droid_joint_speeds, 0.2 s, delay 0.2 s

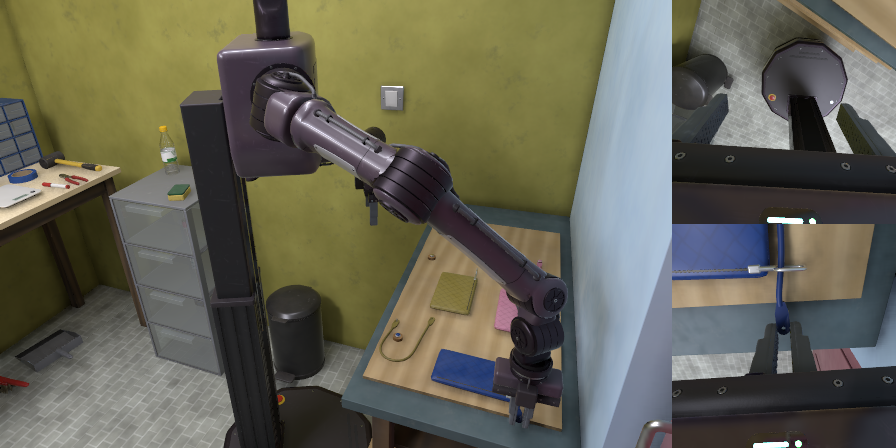R joints 73 49 -124 56 -44 14 40, 483 -470 895, 0 0 -100, 92 -39 0, 12. L joints -32 2 -12 136 -19 -105 29, 271 143 1042, 0 0 -100, 0 -100 0, 110. Torso joints 944. Base. Camera 145 -1073 1650, 2 88 -47, 100 -4 -4

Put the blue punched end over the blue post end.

[0.20, 0.61, -0.14, 0.46, 0.04, -0.10, -1.07, 1.00, 0.00, -0.01, 0.01, 0.00, 0.00, 0.00, -0.01, 0.00, -0.001, 0.000, 0.000, 0.00]
